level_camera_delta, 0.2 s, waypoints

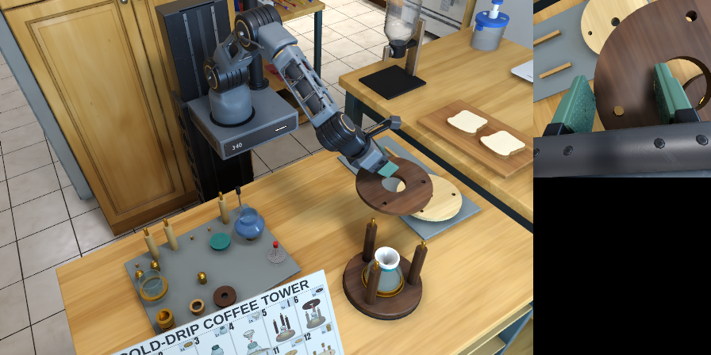R 249 733 809, 69 69 19, 27 0 -96, 61. Base. Camera 1837, -5 69 72, 100 7 0

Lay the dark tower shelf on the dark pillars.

R490492448498502501491 B500500500
